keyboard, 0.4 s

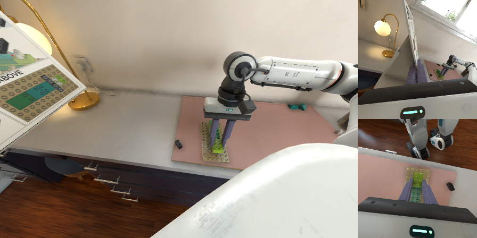R 139 373 251, -2 98 -17, -100 0 9, 31. L -408 54 -34, 29 22 93, 85 -50 -15, 3. Base. Camera 439, 0 71 70, 100 0 0

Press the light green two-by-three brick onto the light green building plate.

R> d1 f1 s3 x10 L> x3
